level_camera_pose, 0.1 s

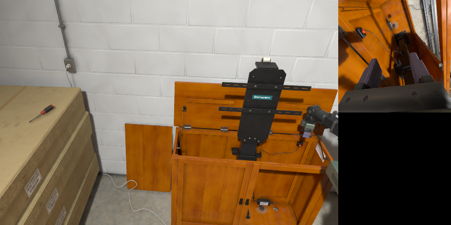R 938 1090 1387, 0 100 0, -35 0 -94, 60. Base. Camera 2097, 0 55 83, 100 0 0
R734772597500600500465500406060 B500500500

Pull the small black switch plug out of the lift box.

R734779597
